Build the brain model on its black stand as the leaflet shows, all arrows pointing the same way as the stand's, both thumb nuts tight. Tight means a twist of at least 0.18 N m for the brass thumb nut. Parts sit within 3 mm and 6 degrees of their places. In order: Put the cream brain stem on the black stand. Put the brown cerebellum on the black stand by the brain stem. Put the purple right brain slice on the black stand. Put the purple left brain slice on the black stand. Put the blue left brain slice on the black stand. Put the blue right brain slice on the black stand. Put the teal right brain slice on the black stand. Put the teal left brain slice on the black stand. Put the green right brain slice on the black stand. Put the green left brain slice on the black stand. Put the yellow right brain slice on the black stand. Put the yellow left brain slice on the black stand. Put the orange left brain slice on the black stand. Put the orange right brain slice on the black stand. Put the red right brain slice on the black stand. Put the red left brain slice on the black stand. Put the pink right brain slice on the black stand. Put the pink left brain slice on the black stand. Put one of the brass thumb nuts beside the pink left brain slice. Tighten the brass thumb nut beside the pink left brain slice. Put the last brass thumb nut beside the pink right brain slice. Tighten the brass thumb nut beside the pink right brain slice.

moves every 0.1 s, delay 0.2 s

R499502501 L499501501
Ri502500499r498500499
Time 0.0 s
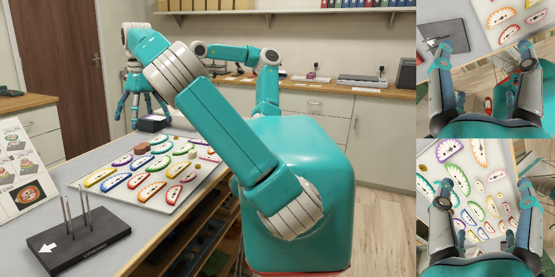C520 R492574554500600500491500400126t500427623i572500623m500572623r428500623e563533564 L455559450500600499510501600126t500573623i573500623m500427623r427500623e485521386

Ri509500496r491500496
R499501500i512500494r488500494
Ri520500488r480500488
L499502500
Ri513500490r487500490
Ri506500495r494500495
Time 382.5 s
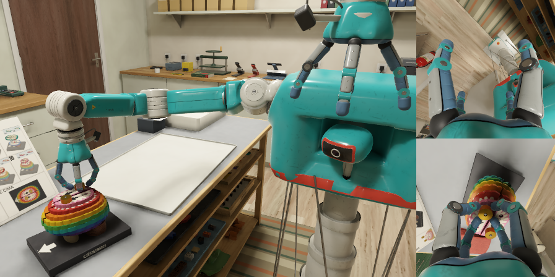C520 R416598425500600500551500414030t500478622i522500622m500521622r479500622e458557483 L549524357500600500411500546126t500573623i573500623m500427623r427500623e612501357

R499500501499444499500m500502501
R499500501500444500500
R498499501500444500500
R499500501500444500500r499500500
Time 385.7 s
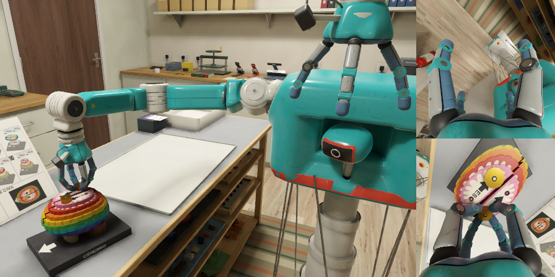C520 R416598425500600500435500576020t500483622i516500622m500516622r483500622e457553484 L549524357500600500411500546126t500573623i573500623m500427623r427500623e612501357

R499500500500557500500
R499500500499558500500
R499500500500558501500
R499500500500557501500i477500486m500477486r522500487
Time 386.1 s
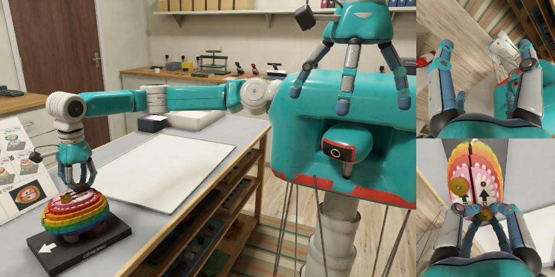C520 R416598425500600500514500599020t500483622i516500622m500516622r483500622e458554484 L549524357500600500411500546126t500573623i573500623m500427623r427500623e612501357

R499500500500557500500
R499500500500557500500e500504498
R499500500500557501500
R499500500500558501500
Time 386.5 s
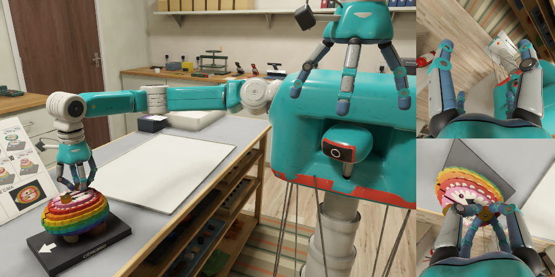C520 R416598425500600500584500555020t500483622i516500622m500516622r483500622e458555484 L549524357500600500411500546126t500573623i573500623m500427623r427500623e612501357

R499500500499558500500
R499500500499557500500t500515492i476500485m500477486r523500486
R499500500500557501500
R498500500500558500500e500505497
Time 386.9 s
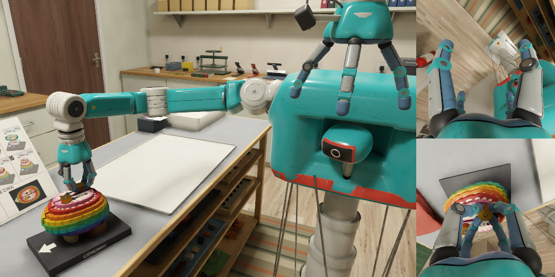C520 R416598425500600500596500472020t500483622i516500622m500516622r483500622e458556484 L549524357500600500411500546126t500573623i573500623m500427623r427500623e612501357

R498500500500558500500
R499500500500557500500
R499500500500555501500t500509496i486500493m500486493r513500493
R499500501500551500500t500501500i499500500m500499500r502500500
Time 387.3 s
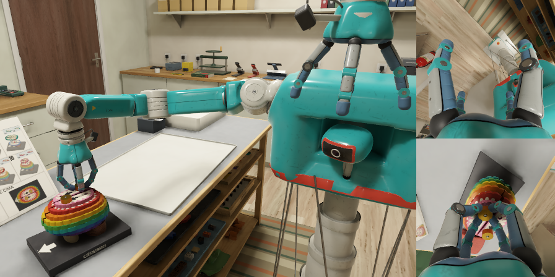C520 R416598425500600500542500409020t500483622i516500622m500516622r483500622e458558483 L549524357500600500411500546126t500573623i573500623m500427623r427500623e612501357

R499500501500545500500t500499500i501500500m500501500r499500500e501510496
R499501501500529500500t500498500i503500500m500503500r498500500
R499501501500511500500t500497499i503500499m500503499r497500499
Rt500495500i506500500m500505500r496500500
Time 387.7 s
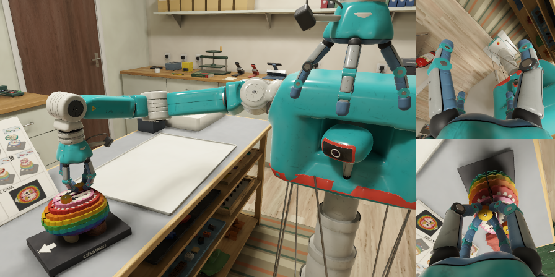C520 R416598425500600500468500405023t500482623i518500623m500518623r482500623e458561482 L549524357500600500411500546126t500573623i573500623m500427623r427500623e612501357

Ri506500500m500505500r495500500
R499500501500498500500m500504501
R499500501500481500500
R498500500500459500500t500499500
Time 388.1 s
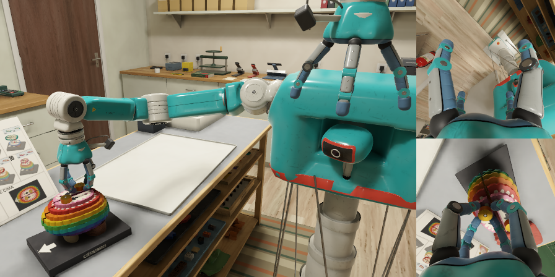C520 R416598425500600500459500409032t500477623i522500623m500522622r478500622e458562482 L549524357500600500411500546126t500573623i573500623m500427623r427500623e612501357

R498499500500447499500m500501500
R499498501500445499500
R499499501499444499500
R499500501500444499500
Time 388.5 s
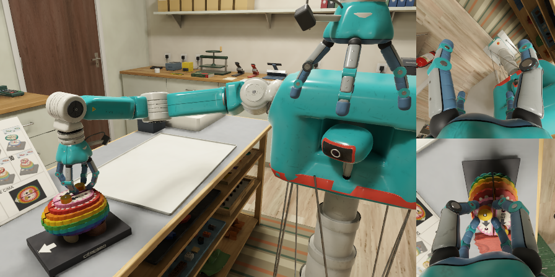C520 R416598425500600501508501400035t500476623i525500623m500524623r475500623e458560482 L549524357500600500411500546126t500573623i573500623m500427623r427500623e612501357

R499500501500444500500
R498500501499444500500
R499500501500443500500
R499500501500443499500
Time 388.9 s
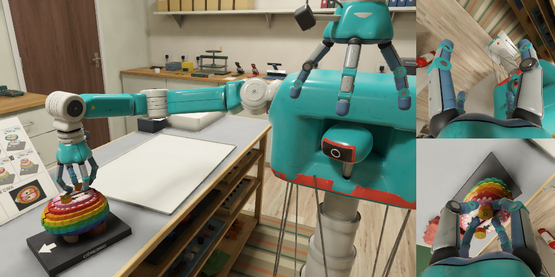C520 R416598425500600500579500439036t500475623i525500623m500524623r475500623e458557483 L549524357500600500411500546126t500573623i573500623m500427623r427500623e612501357

R499499501500444499500
R498500501500444500500
R499500501500444500500
R499500501500444499500
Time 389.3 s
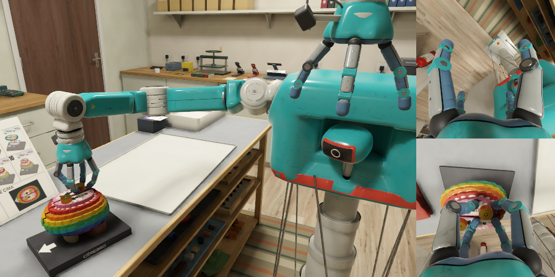C520 R416598425500600500598500519036t500475623i525500623m500524623r475500623e458555484 L549524357500600500411500546126t500573623i573500623m500427623r427500623e612501357

R499500501499444499500
R499500501499444499500
R499500501500444500500
R498500501500444500500e500499500
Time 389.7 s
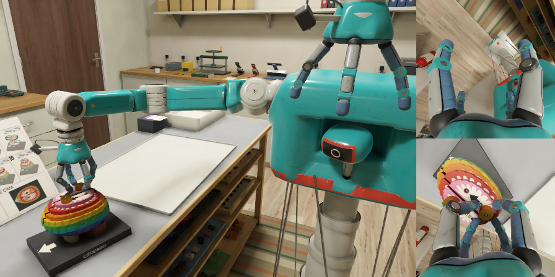C520 R416598425500600500552500586036t500475623i525500623m500524623r475500623e457554484 L549524357500600500411500546126t500573623i573500623m500427623r427500623e612501357

R499500501500443500500
R499500501500444499500
R499500501500444499500
R499500501500444499500
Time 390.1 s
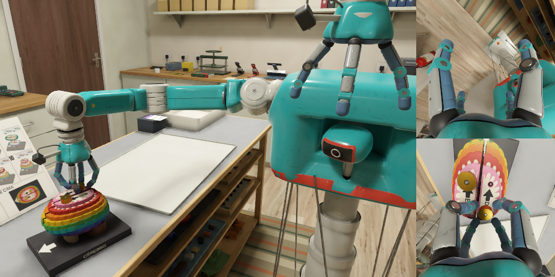C520 R416598425500600500471500596036t500475623i525500623m500524623r475500623e458553484 L549524357500600500411500546126t500573623i573500623m500427623r427500623e612501357

R499500501500444500500
R499500501500444500500t500502500i498500500m500498500r501500500
R499500501500443499500t500504500i496500500m500495500r504500500
R498500500500444499500t500504500
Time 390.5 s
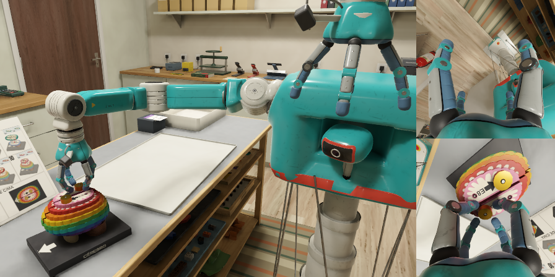C520 R416598425500600500409500543036t500475623i525500623m500524623r475500623e457552484 L549524357500600500411500546126t500573623i573500623m500427623r427500623e612501357

R498501501500444499500t500504500i496500500m500495500e500499500
R499501501500447500500t500504500i496500500m500496500r504500500
R499501501500482500500i496500500m500497500
R499500501500528500500t500499500r504500500
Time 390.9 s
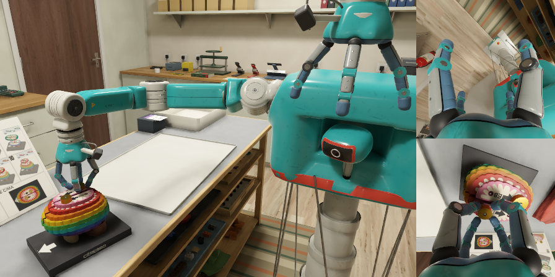C520 R416598425500600500408500461027t500480623i521500623m500520623r479500623e457551484 L549524357500600500411500546126t500573623i573500623m500427623r427500623e612501357

R499501501499554500500t500509496i488500494m500487494r511500495
R499501501499560500500t500520489i474500483m500472482r525500484
R499500501500560500500t500525484i468500476m500467475r532500476e500503499
R499500501500560500500t500518490i476500485m500475484r524500485
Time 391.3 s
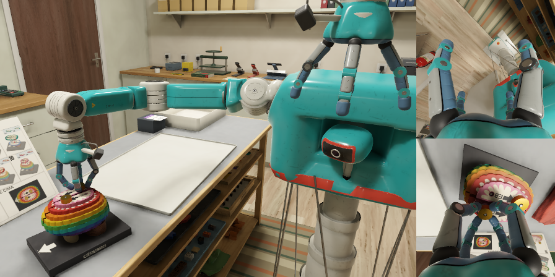C520 R416598425500600500402500480023t500481623i518500623m500517623r482500623e457551485 L549524357500600500411500546126t500573623i573500623m500427623r427500623e612501357

R499499500500560501500t500517490i478500486r523500486
R499499500500560501500t500518489i476500485m500474483r524500485
R499499500500560500500r525500484
R499499500499560500500t500521487i473500481m500471479r528500481
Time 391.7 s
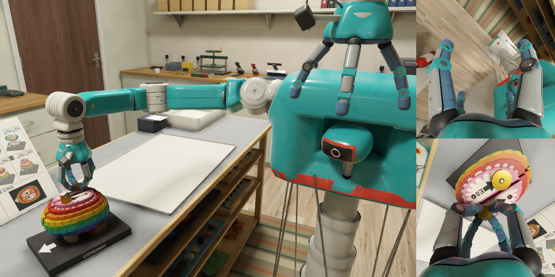C520 R416598425500600500423500564019t500483622i516500621m500516622r483500621e457553484 L549524357500600500411500546126t500573623i573500623m500427623r427500623e612501357

R499499500500560501500t500523484i469500477m500468475r531500477
R499499500500560501500m500467475e500502500
R499499500500560501500
R499499500500560501500t500523484i469500476m500466473r532500476
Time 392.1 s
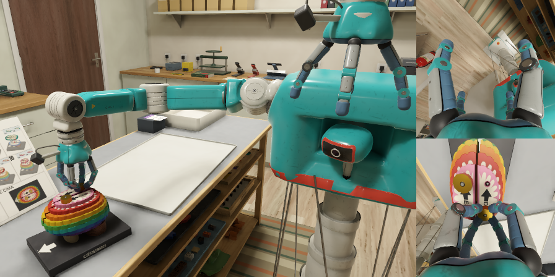C520 R416598425500600500502500600019t500484622i516500621m500516622r483500621e458553484 L549524357500600500411500546126t500573623i573500623m500427623r427500623e612501357

R499499500500560501500t500524484i467500475m500465472r533500475
R499499500499560501500t500525483i467500474m500465471r533500474
R498499500499560501500e500504499
R498499500500560500500
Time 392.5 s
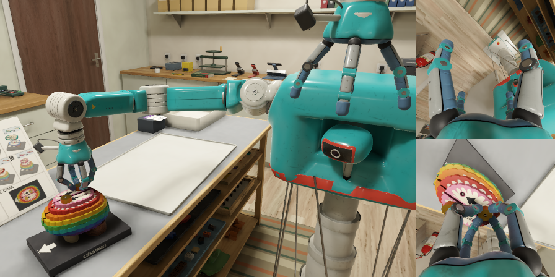C520 R416599425500600501579499561019t500484621i516500621m500516622r484500621e458554484 L549524357500600500411500546126t500573623i573500623m500427623r427500623e612501357

R498499500500560500500r533500475
R498499500500560501500
R498499500500560501500
R498499500500560501500
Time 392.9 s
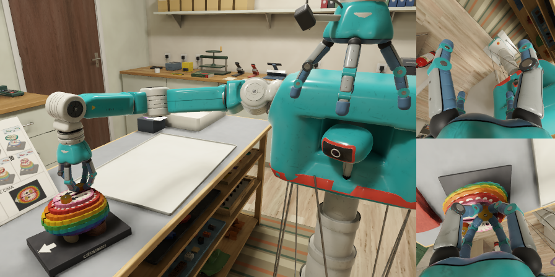C520 R416599425501600500597499477019t500484621i516500621m500516622r484500621e458556483 L549524357500600500411500546126t500573623i573500623m500427623r427500623e612501357

R498499500500560501500
R498499500500560501500t500521486i471501479m500469477r529501480e501505499
R498499500499560500500t500509495i486500493m500485492r513500493
R498500501499558500500t500499500i500500501m500501500r500500501
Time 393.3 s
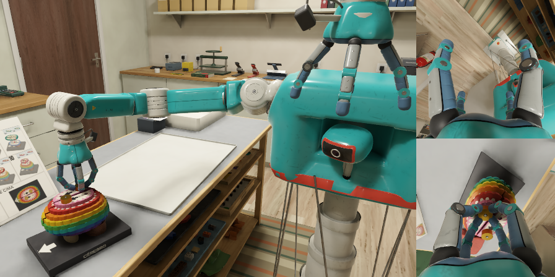C520 R416599425500600501543501410019t500484621i516500621m500516622r484500621e458557483 L549524357500600500411500546126t500573623i573500623m500427623r427500623e612501357

R498500501500540500500t500499500i502500500m500502500r498500500
R499500501501517500500t500498500i503500500m500503500r497500500
Rt500498500i503500499m500503500r497500499
hold
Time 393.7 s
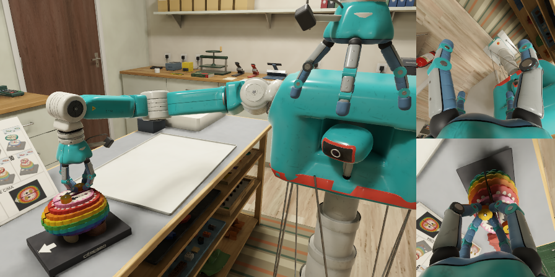C520 R416598425500600500468500405023t500481622i518500622m500517622r482500622e458559483 L549524357500600500411500546126t500573623i573500623m500427623r427500623e612501357

R499500501500498500500r499500500
R499500501499481500500t500498500i502500501m500503500r498500501
R498500501499459500500t500497500i503500501m500504500r497500501
R499500501500447500500t500497501m500504501
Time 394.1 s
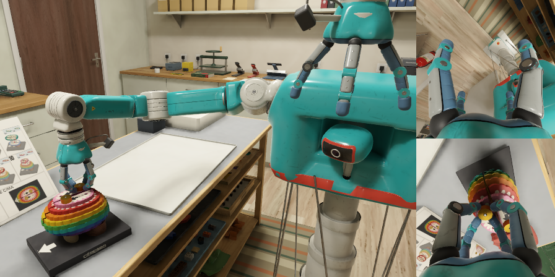C520 R416598425500600501465501406027t500479622i520500621m500520622r479500621e458559483 L549524357500600500411500546126t500573623i573500623m500427623r427500623e612501357

R499499501500444499500i503500501r497500501
R499499501500444499500t500498501e500497501
R499500501500444500500
R499500501500443500500
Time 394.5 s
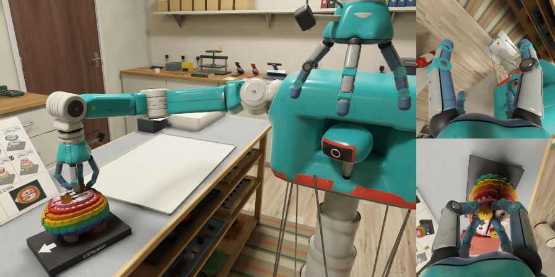C520 R416598425500600500534500406034t500476623i523500622m500524623r477500622e458557483 L549524357500600500411500546126t500573623i573500623m500427623r427500623e612501357

R499499501500443500500
R498500500500444499500
R499500500500444499500
R499500501500444499500
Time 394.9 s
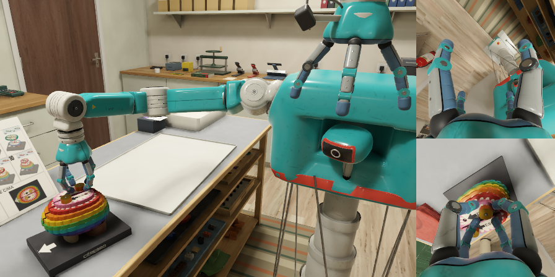C520 R416598425500600500593500463036t500475623i524500623m500524623r476500623e458556484 L549524357500600500411500546126t500573623i573500623m500427623r427500623e612501357

R499500502500444500500
R499500501499444500500e500499502
R499500501499444499500
R498501501500444499500
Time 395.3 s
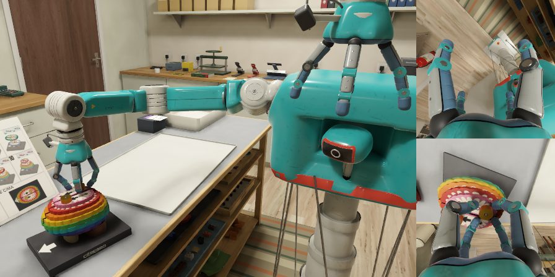C520 R416598425500600501590500544036t500475623i524500623m500524623r476500623e457554484 L549524357500600500411500546126t500573623i573500623m500427623r427500623e612501357

R498500501500444500500
R499500501500444500500
R499500501500444500500
R499500500500443499500
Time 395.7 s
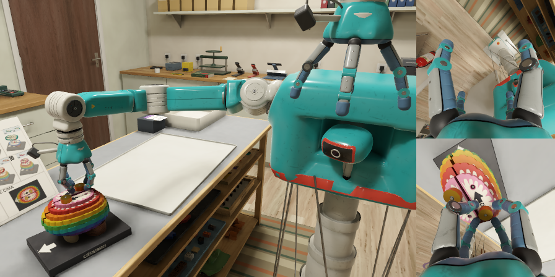C520 R416598425500600500527500596036t500475623i524500623m500524623r476500623e457554484 L549524357500600500411500546126t500573623i573500623m500427623r427500623e612501357

R499500501500443499500
R499500501500444499500
R499500501500444499500
R499500501499444499500
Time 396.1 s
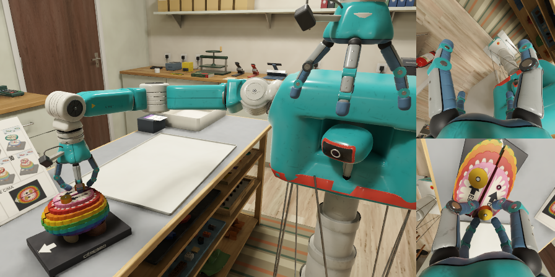C520 R416598425500600501446500584036t500475623i524500623m500524623r476500623e457552484 L549524357500600500411500546126t500573623i573500623m500427623r427500623e612501357

R499500501499444500500t500503500i498500500m500498500r502500500e500500502
R499500501500444500500t500505500i496500500m500495500r504500500
R499501501500444500500t500505500
R498501501500444499500t500505500i495500500m500495500r504500500
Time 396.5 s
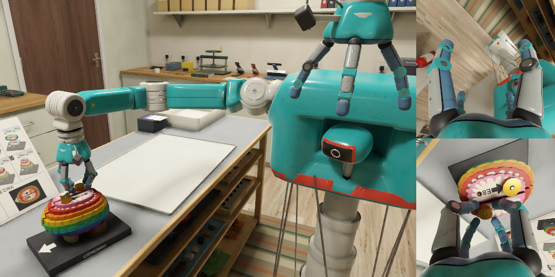C520 R416598425500600500401500517035t500476623i524500623m500524623r476500623e457552484 L549524357500600500411500546126t500573623i573500623m500427623r427500623e612501357

R499502501500447499500t500504500i495500500m500496500r504500500
R499501501500482500500t500503499i497500499m500496499r503500499
R498500501500528500500t500511494i486500492m500485492r514500493
R498500501500554500500t500518490i477500486m500476485r523500486
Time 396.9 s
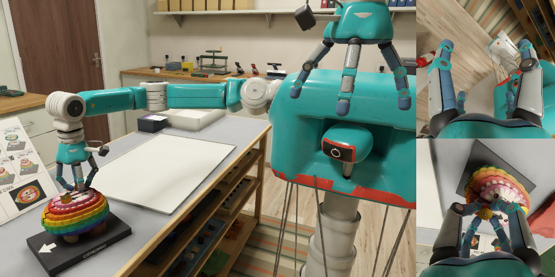C520 R416598425500600500421500439025t500481624i519500623m500519623r480500623e457552484 L549524357500600500411500546126t500573623i573500623m500427623r427500623e612501357

R499500501500560501500t500518489i476500485m500475484r524500486
R499499501500560501500t500521487i473500482m500472481r527500483
R499499501500560500500t500522485i471500479m500470478r529500480e500504499
R499499500500560500500t500523485i469500478m500469477r530500479
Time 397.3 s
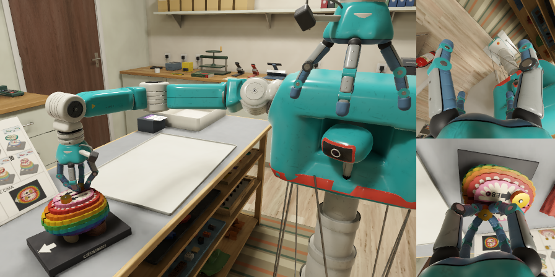C520 R416599425500600500400500496020t500483622i516500621m500516622r483500621e457552484 L549524357500600500411500546126t500573623i573500623m500427623r427500623e612501357

R499499500500560501500i469500477m500468476r530500478
R499499500500560501500t500524484i469500477m500467475r532500477
R499499500499560501500
R499499500499560501500
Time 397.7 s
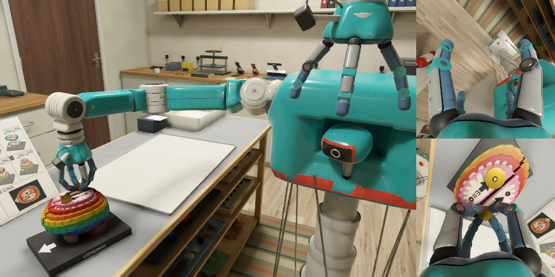C520 R416599425500600501434500575019t500484622i516500621m500516622r483500621e457553484 L549524357500600500411500546126t500573623i573500623m500427623r427500623e612501357

R499498500500560501500
R499499500500560500500
R499499500499560500500
R499498500500560501500e500502499
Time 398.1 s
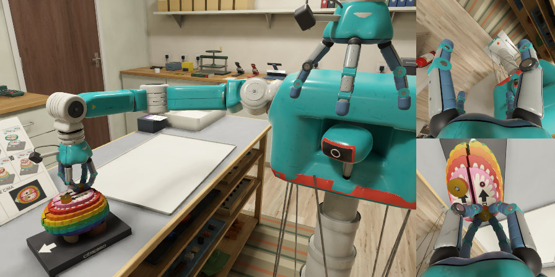C520 R416599425500600501518500598019t500484622i516500621m500516622r484500621e458554484 L549524357500600500411500546126t500573623i573500623m500427623r427500623e612501357

R498498500500560501500
R498499500500560500500
R499499500500560501500
R498498500500560501500
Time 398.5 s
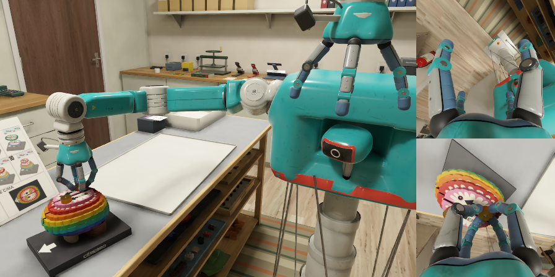C520 R416599425500600500588500548019t500484622i516500621m500516622r484500621e458555484 L549524357500600500411500546126t500573623i573500623m500427623r427500623e612501357

R498498500500560501500e500503498
R498499500500560500500
R498499500499560500500
R498498500500560501500
